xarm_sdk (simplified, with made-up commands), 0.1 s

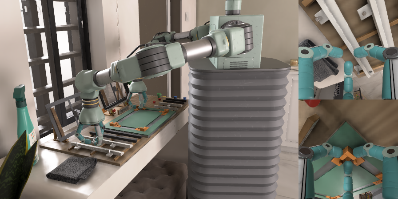R 465 -166 30, -4 10 -99, -99 11 6, 22, tips 0 -20 132, 17 9 132, -16 9 132. L 578 318 50, 0 0 -100, -36 -93 0, 23, tips 0 20 133, 17 -10 132, -17 -10 132. Base. Camera 277 1267 504, 9 -96 -28, -100 -8 -3
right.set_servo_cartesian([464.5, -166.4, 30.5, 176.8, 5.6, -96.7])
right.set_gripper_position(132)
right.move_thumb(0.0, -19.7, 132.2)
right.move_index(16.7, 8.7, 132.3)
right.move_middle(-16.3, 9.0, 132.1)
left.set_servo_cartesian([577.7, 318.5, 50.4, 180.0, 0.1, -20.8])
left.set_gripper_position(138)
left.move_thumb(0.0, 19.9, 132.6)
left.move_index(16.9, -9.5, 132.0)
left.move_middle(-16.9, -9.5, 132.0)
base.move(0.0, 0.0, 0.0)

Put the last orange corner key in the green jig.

right.set_servo_cartesian([464.9, -167.7, 27.7, 177.8, 3.7, -96.9])
right.set_gripper_position(44)
right.move_thumb(0.0, -14.9, 129.3)
right.move_index(9.6, 6.0, 127.5)
right.move_middle(-9.3, 5.2, 127.5)
left.set_servo_cartesian([577.8, 318.5, 50.3, 180.0, 0.2, -20.8])
left.set_gripper_position(140)
left.move_index(17.2, -9.7, 132.2)
left.move_middle(-17.2, -9.7, 132.2)
base.move(0.0, 0.1, 0.0)
